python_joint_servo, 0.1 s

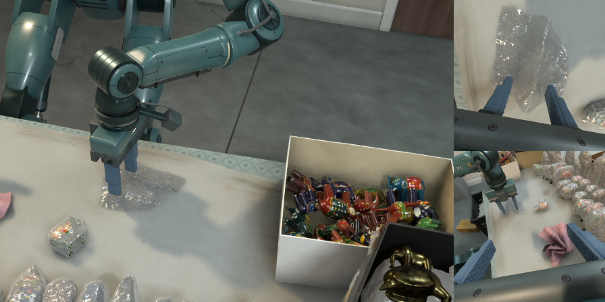R joints 17 32 -14 115 -101 73 -40, 447 -104 202, 27 82 -50, 95 -31 1, 110. L joints 35 32 -47 95 -133 98 120, 448 193 25, 0 0 -100, 98 -21 0, 50. Torso joints 192. Camera 1125 401 699, -75 -4 -66, -11 99 6
right.servo_j([0.304, 0.556, -0.238, 2.007, -1.761, 1.276, -0.693])
right.gripper.move(0.110)
left.servo_j([0.611, 0.566, -0.816, 1.663, -2.328, 1.706, 2.092])
left.gripper.move(0.050)
torso.move(0.192)

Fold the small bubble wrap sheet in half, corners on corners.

left.servo_j([0.620, 0.577, -0.805, 1.679, -2.313, 1.724, 2.093])
left.gripper.move(0.061)
